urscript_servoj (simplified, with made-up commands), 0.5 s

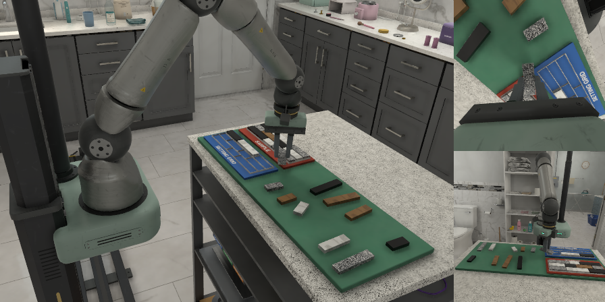R joints 21 29 24 110 -17 44 -47, 519 -9 73, 0 0 -100, -87 50 0, 22. Torso joints 524. Base. Camera -64 -863 643, 38 79 -49, 91 -42 2
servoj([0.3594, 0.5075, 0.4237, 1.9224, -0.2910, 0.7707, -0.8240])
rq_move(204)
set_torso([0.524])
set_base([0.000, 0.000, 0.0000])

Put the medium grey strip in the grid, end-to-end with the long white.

servoj([0.3662, 0.4888, 0.5148, 2.0076, -0.3525, 0.7351, -1.0492])
rq_move(255)
